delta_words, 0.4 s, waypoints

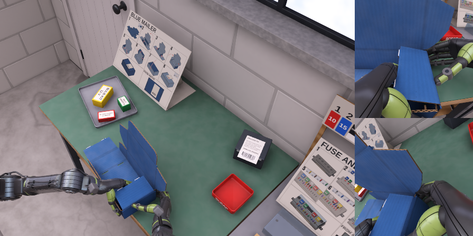R -111 1097 537, -72 37 58, 68 24 69, 93, tips 15 -7 124, 21 101 125, 4 101 125, -12 100 121, -27 99 105. L -181 1130 529, 47 78 -42, -64 -3 -77, 76, tips 15 -1 124, 20 -92 126, 4 -92 125, -12 -92 121, -28 -92 108. Base. Camera 2012, 0 77 64, 100 0 0

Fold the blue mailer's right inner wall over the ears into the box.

R left 6 up 3 away 1 tipnear 1 tipleft 2 close 4t503500500i499498501m499496500r500500500l500501500 L down 7 near 1 tipnear 1 tipleft 2 close 16t503493501i501501499m500500500r496505501l500500500 B500500500
